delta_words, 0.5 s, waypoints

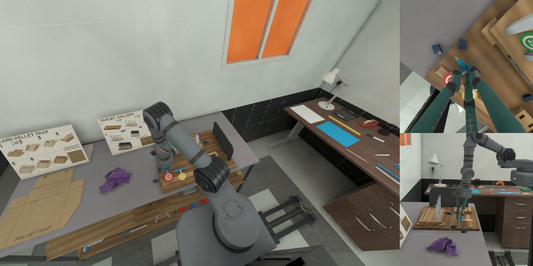R -226 853 455, -11 99 10, -31 -13 94, 18. Base. Camera 920, 0 73 68, 100 0 0

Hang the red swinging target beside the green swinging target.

R right 45 up 59 away 81 tipaway 31 cw 3 tipleft 9 close 18 B500500500
